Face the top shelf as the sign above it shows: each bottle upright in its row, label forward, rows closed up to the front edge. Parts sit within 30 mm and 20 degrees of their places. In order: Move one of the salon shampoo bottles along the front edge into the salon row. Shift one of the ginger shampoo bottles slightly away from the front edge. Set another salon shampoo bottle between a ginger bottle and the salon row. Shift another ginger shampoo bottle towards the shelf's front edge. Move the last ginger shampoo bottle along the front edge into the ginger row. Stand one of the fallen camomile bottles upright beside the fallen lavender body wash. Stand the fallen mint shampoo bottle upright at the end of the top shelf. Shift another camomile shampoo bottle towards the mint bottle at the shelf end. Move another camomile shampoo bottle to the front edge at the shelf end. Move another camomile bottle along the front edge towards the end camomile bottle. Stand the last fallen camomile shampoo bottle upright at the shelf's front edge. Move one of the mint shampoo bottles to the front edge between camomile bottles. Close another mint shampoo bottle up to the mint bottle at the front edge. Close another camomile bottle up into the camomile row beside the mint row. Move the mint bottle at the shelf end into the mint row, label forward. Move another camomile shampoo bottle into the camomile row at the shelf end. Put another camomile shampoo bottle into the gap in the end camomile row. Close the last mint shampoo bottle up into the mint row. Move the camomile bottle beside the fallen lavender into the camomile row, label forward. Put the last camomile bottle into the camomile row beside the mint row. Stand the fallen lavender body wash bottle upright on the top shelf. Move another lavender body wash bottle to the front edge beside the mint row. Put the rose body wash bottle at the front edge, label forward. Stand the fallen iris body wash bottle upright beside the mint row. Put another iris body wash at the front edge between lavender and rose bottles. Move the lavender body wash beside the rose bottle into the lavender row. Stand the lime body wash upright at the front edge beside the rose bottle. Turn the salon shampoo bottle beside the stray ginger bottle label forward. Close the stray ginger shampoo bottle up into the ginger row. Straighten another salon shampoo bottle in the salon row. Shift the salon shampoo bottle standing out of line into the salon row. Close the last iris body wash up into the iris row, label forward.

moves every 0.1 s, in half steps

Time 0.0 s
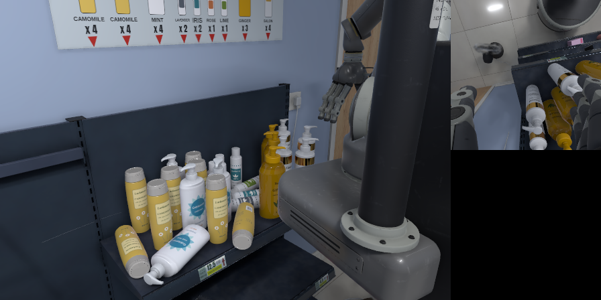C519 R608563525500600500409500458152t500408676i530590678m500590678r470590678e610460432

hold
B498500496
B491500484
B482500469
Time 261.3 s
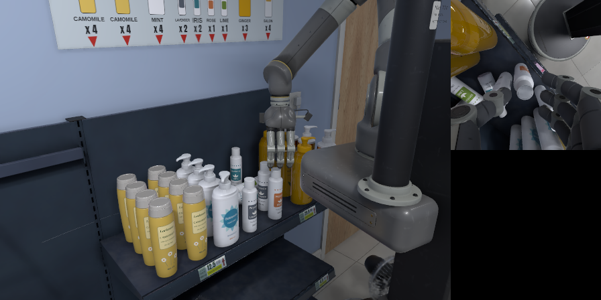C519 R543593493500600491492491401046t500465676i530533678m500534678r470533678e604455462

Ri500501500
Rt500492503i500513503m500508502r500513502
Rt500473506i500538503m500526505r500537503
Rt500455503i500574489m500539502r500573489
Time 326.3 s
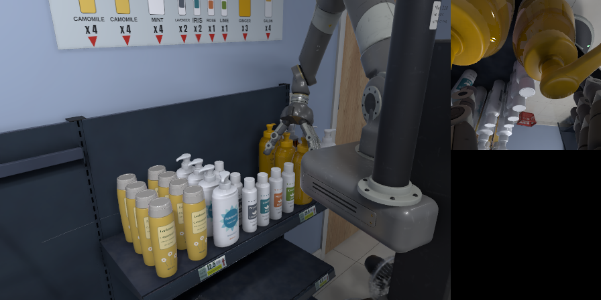C519 R556594509481591464581494442152t500407676i530591678m500590679r470591678e581458468

R510492507502486499500
R517484514502474499500
R531472523504454498500t500501500
R540466534504436500500e506502504
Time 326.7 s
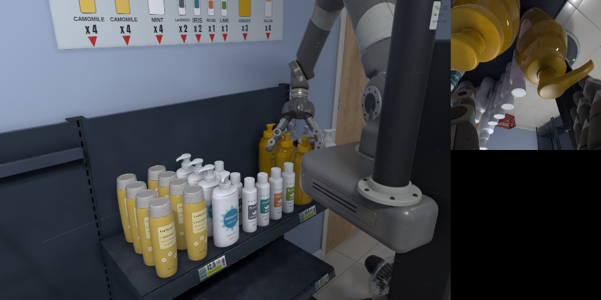C519 R562590513491592462594495466152t500407676i530591678m500590678r470591678e581458468

R535464539504426500500e504504505
R527468538504422500500
R512472536503420501500
R503474536503420501500
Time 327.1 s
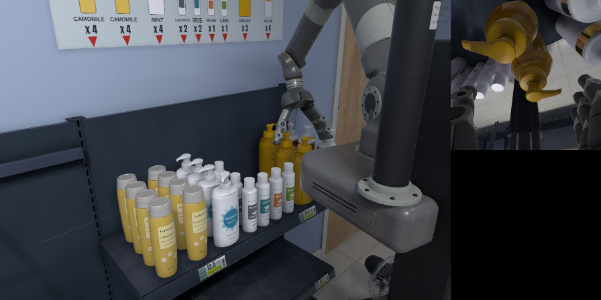C519 R567583522512593466597497525152t500408676i530591678m500590678r470591678e581459469

R497478537503420501500
R494480536503420501500
R493480536502420504500
R492482535502422504500
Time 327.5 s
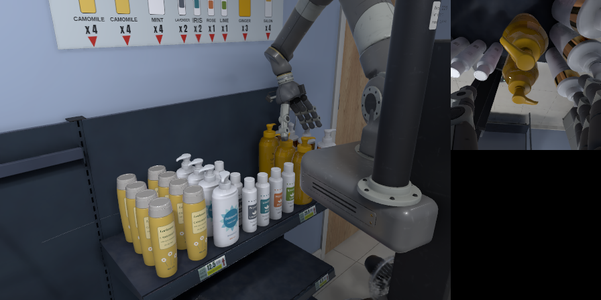C519 R567578530527594480564498577152t500408676i530591678m500590678r470591678e577458468

R496486530501432502500
R497488526501444502500t500504500i500495501m500496500r500495501e506492493
R497490521501454502500t500512500i500487501m500488500r500487501e510492493
R499494518501462502500i500488500r500488500
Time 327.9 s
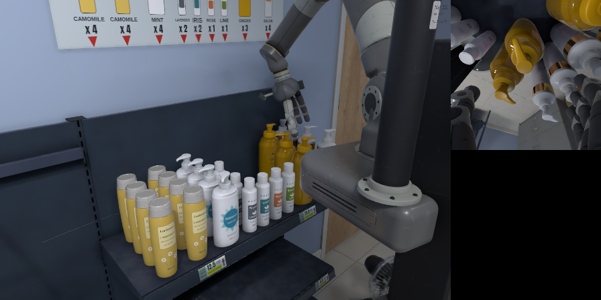C519 R566576536531595493527498596143t500415677i530581679m500581679r470581679e578456466

R499496516501464502500t500510499i500490499m500490499r500490499
R498496514500466500500t500508499i500490499m500490499r500490499
R500494515500466500500t500507500i500489500m500489500r500489500
R500494515501466502500t500506500i500488500m500488500r500488500
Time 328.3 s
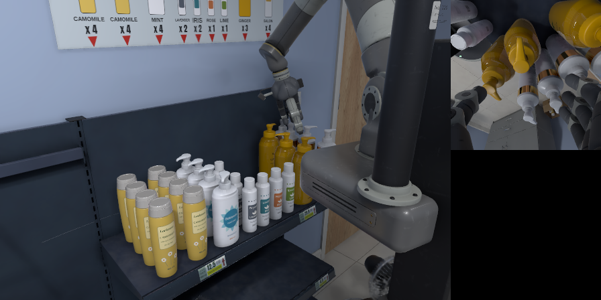C519 R566575540531595501500499600120t500425676i530568678m500569678r470568678e579455464

R500496515501466502500t500507500i500488500m500488500r500488500
R500498515501466502500t500508500i500488500m500488500r500488500
R500498515501466502500t500508500i500488500m500488500r500488500
R501498517501466502500t500509499i500488500m500488500r500488500
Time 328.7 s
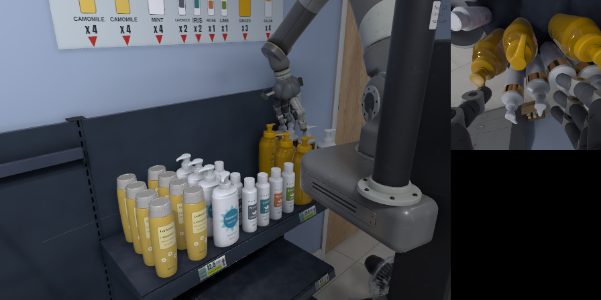C519 R566574543529595510474498597097t500433676i530553678m500554678r470553678e581454463

R502498514501464502500t500510500i500488500m500488500r500488500
R502498514501464502500t500511500i500488500m500488500r500488500
R502498514501466502500t500511500i500488500m500488500r500488500
R500498515500466500500t500511500i500489500m500488500r500489500
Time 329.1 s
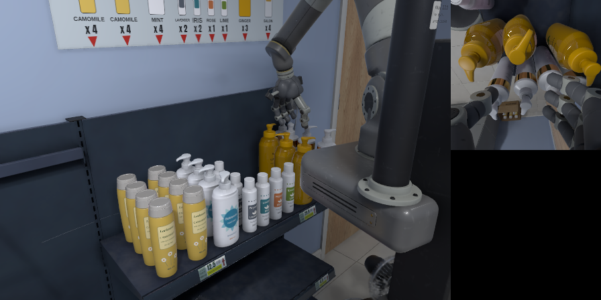C519 R566574547524596517449498586071t500445676i530539678m500539678r470539678e584453461

R502500514500466500500t500511500i500495500m500495500r500495500
R502500514501466502500t500512500i500496500m500496500r500496500
R502498514499466503500t500512500m500498500e529500500
R503498516499464503500t500512500
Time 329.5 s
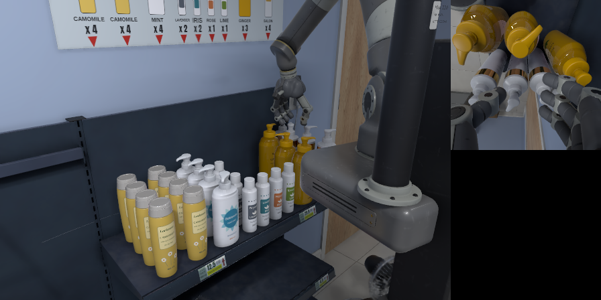C519 R566574550518596522428497569053t500458676i530534678m500534678r470534678e588452461

R504500518501464502500t500502500i500497500m500497500r500497500
R501500517500466500500t500503500i500499500m500499500r500499500
R500500515498466501500t500503499i500499500m500499500r500499500
R503500516499466503500t500508498i500498499m500498499r500497499
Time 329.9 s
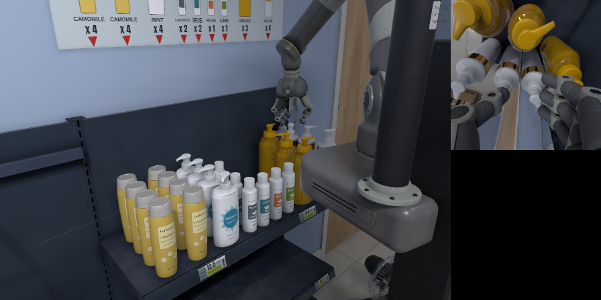C519 R566574554511596525412497547046t500463676i530532678m500532678r470532678e593453462

R505500515499464503500t500502500i500499500m500500499r500500499
R505500515501464502500t500501500i500501500m500501500r500501500
R503500516501466502500
R503502516498466501500
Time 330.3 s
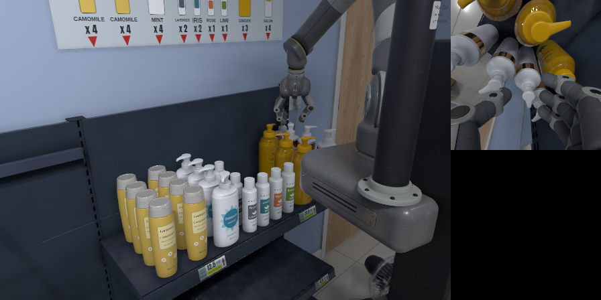C519 R567574558502596527402496522044t500465676i530533678m500533678r470532678e600454463

R505502515498464501500
R503502516499464503500
R503502516499466503500
R503504516498466501500
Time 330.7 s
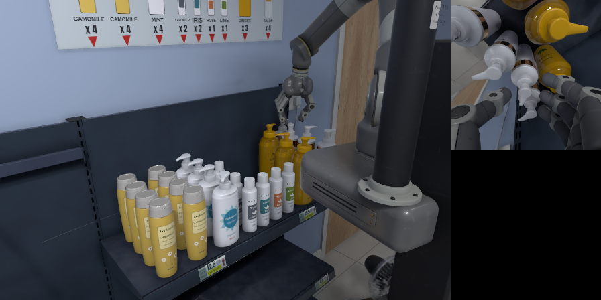C519 R568575561494597525400496495045t500465676i530533678m500533678r470533678e607458465

R504504518500466500500
R505506515500466500500
R504504514498468501500
R504504514498472501500
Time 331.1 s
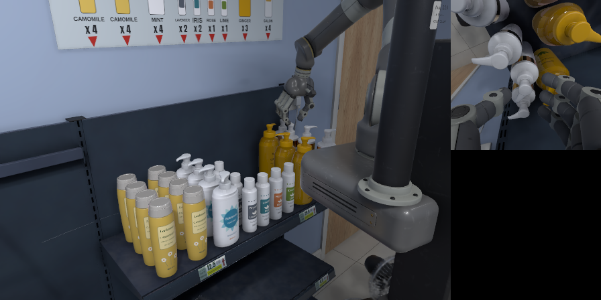C519 R568575565488597522405495470045t500465676i530533678m500533678r470533678e613463469

R503502512498478501500
R502502508500482500500e522520510
R501502506501484502500e519516507
R503502505501488502500
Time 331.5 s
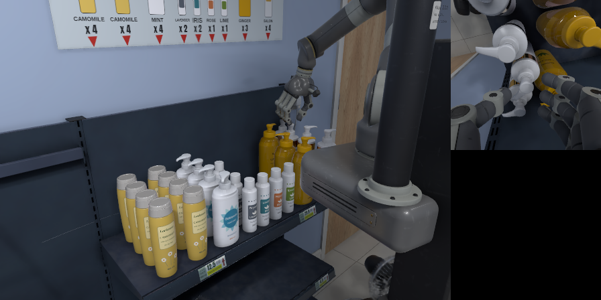C519 R569576567485597520410495457045t500465676i530533678m500533678r470533678e617468471

R503502505500490500500
R500502504500490500500
R499500503500494500500
R500500500
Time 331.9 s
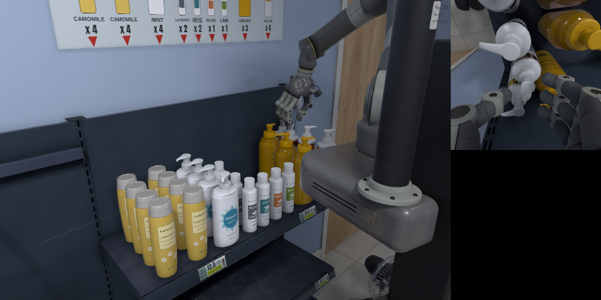C519 R569576567483597519412494452045t500465676i530533678m500533678r470533678e618469472

hold
R500500500
R501504502
R495532504
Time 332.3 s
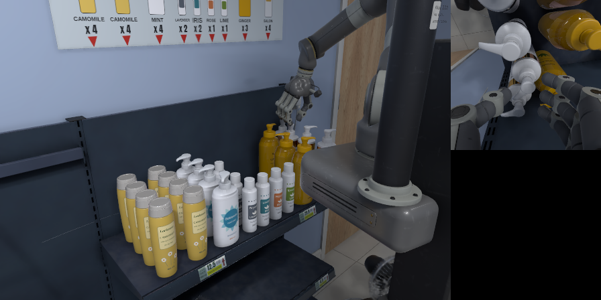C519 R569577567484597519412495452045t500465676i530533678m500533678r470533678e618469472

R489558509t500503500i500496500m500496500r500496500
R488562512t500511500i500489500m500488500r500488500
R491548509t500511500i500489500
R497526503t500511500i500488500m500488500r500488500
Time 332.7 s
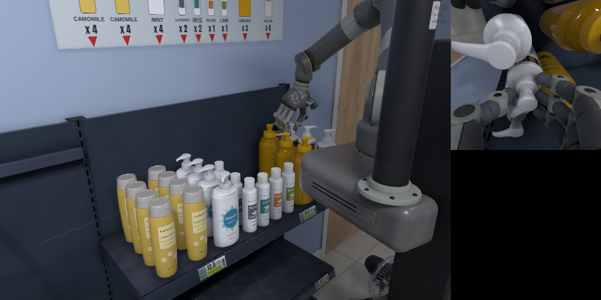C519 R567589569483597519412494452029t500472676i530525678m500525678r470524678e617476478

Rt500508500i500489500m500501500r500490500
R503502501t500508497i500498499m500494498r500497499
R503504501t500519492i500494496m500487495r500495496
R503504501t500526487i500488494m500481493r500492495
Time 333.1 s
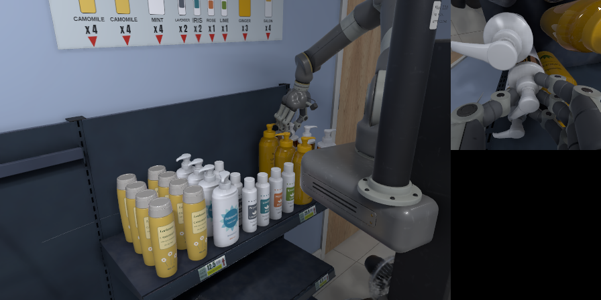C519 R567589570483597519412494452025t500477675i530521677m500525678r470514676e617476478

hold
Rt500525489i500485495m500478493r500493498
hold
hold
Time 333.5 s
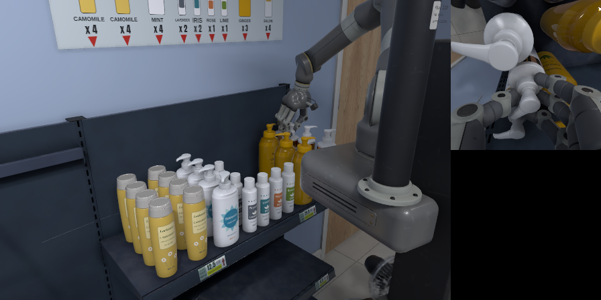C519 R567589570483597519412494452024t500478674i530521677m500526678r470506673e617477478

R502500499
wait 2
R500494500
R500486500
R501476502
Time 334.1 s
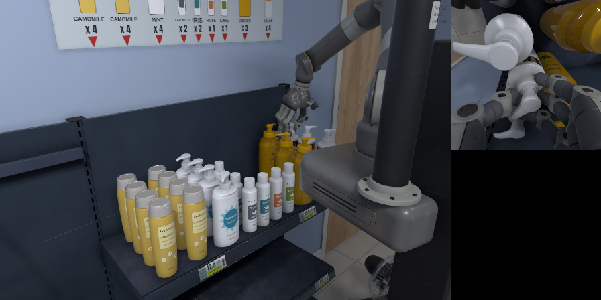C519 R567589570483597519412494452024t500479674i530521678m500526679r470506673e617476478

R501468502
R499474498t500522490i500483493m500476491
hold
R502490499
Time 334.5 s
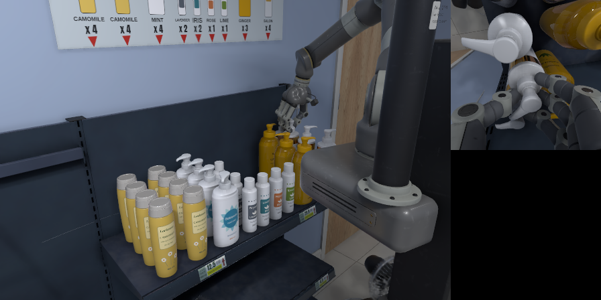C519 R567585570483597519412494452024t500479674i530521678m500526679r470506673e617474477

hold
hold
hold
hold
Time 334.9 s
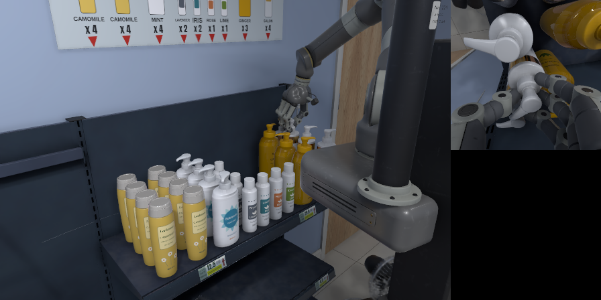C519 R567585570483597519412494452024t500479674i530521678m500526679r470506673e617474477

hold
hold
hold
hold
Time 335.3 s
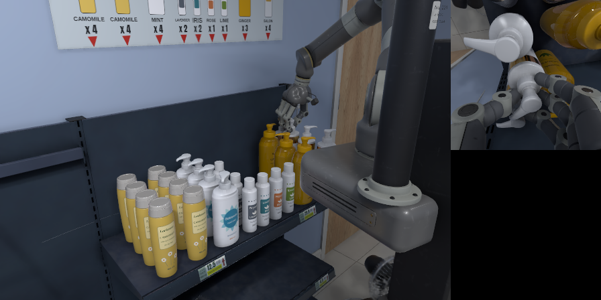C519 R567585570483597519412494452024t500479674i530521678m500526679r470506673e617474477

R499494498499498498500
R498486496
R497476497500496500500
R497468495500494500500
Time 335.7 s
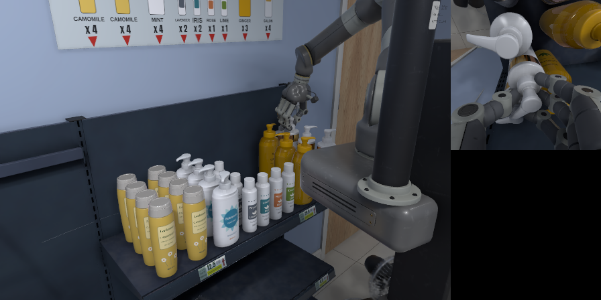C519 R567582570483597519414495450024t500479674i530521678m500526679r470506673e617473476

R497464493500494500500
R495456494500492500500e507490490
R492448493498490501500
R493442494498488501500t500521491m500475491
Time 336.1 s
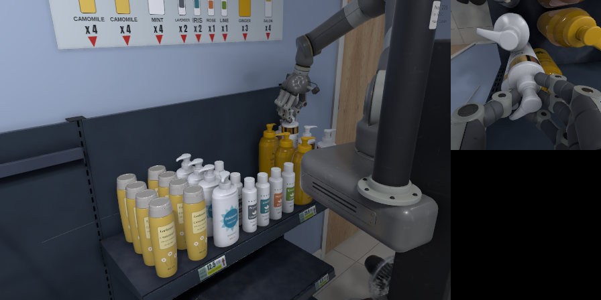C519 R566573568482597517417494444024t500479674i530521678m500526679r470506673e618471474

R495442494499488498500
R495442494500490500500
R496442495500492500500
R496442495500492500500
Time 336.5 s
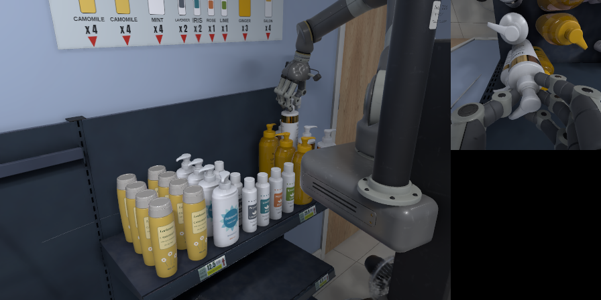C519 R564561567481597516421494438024t500479674i530521678m500526679r470506673e617467470

R496442495500492500500
R497442497499492498500
R498442496499492498500
R499442498500494500500
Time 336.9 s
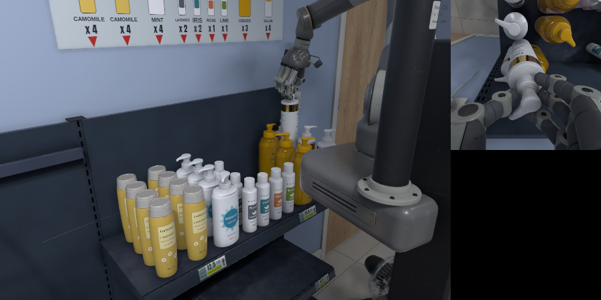C519 R564549567480597515425495434024t500479675i530521678m500526679r470506673e616464468

R499442498498496501500
R499440498498496501500
R499442498500496500500
R499442498500496500500
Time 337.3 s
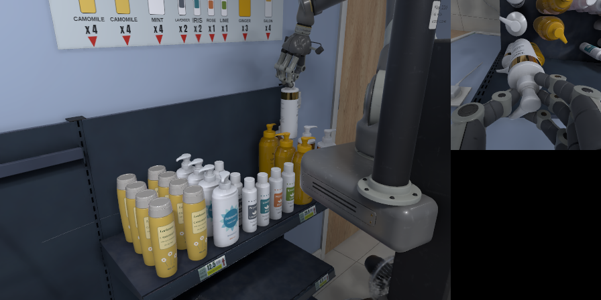C519 R563537567479597514427494431024t500479675i530521678m500526679r470506673e614461466

R499438498
R497428497499502498500e488490492
R490418493499510498500
R475426489500528500500
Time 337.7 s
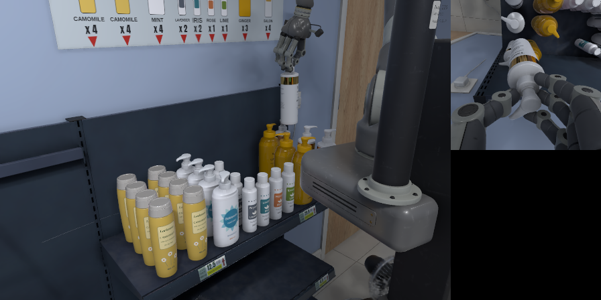C519 R562522567480597515424494436024t500479675i530521678m500526679r470506673e611458464

R465444485500544500500
R461460487497554503500
R466472494495558509500
R474490497497550508500
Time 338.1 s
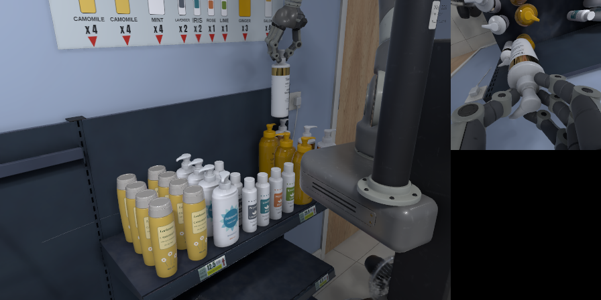C519 R554515565484597520405490471024t500479675i530521678m500526679r470506673e604453460

R484502499499542503500
R513502505500534500500
R543502511500526500500
R560530514500520500500
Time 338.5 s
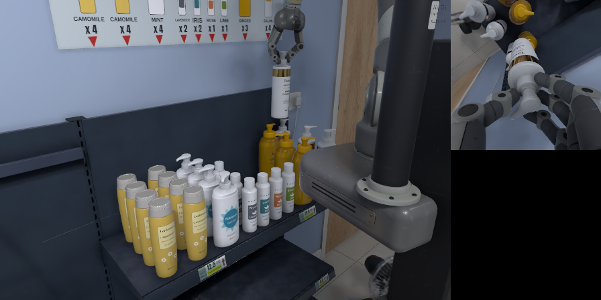C519 R558517567488596524401489495024t500479675i530521678m500526679r470506673e602451458

R555562514500514500500
R534574511500508500500e527514510
R518564505500504500500
R508536498500502500500
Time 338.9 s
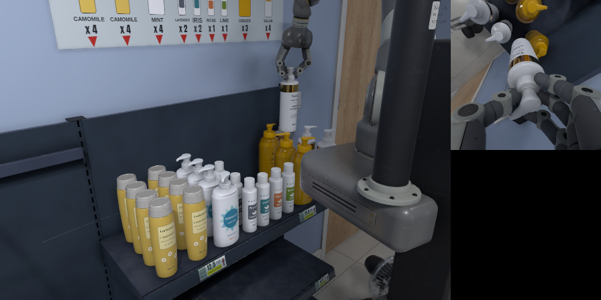C519 R566533569490597524401489501024t500479675i530521678m500526679r470506673e607454460

hold
hold
hold
hold
